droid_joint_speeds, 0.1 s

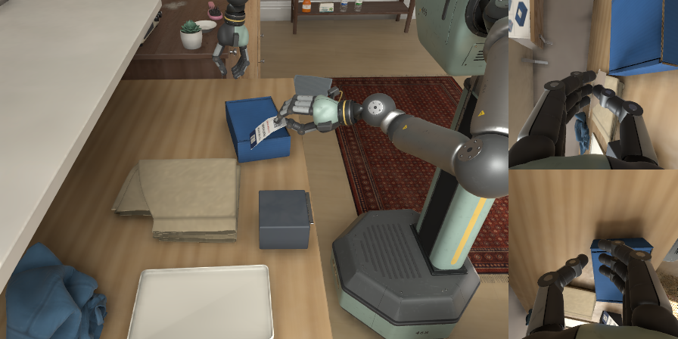R joints 113 21 -126 81 -60 19 -38, 665 -151 164, 14 2 -99, -98 -16 -14, 15, tips 0 -17 145, 23 16 147, 0 16 146, -23 16 147. L joints 58 61 -112 137 53 -42 48, 523 135 165, 88 -37 -29, -32 -3 -95, 0, tips 0 8 144, 23 -5 146, 0 -7 146, -23 -11 146. Torso joints 727. Base. Camera 621 1012 721, -2 -77 -64, -100 3 -1

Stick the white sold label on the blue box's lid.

[-0.04, 0.00, -0.01, 0.00, 0.03, -0.03, 0.01, 0.87, 0.000, 0.000, 0.000, 0.000, 0.000, 0.000, 0.000, 0.000, 0.000, 0.000, 0.000, 0.000, -0.20, -0.85, 0.22, -0.36, 0.57, -0.48, -0.57, 1.00, 0.000, 0.000, 0.000, 0.000, 0.000, 0.000, 0.000, 0.000, 0.000, 0.000, 0.000, 0.000, 0.023, 0.000, 0.000, 0.00]
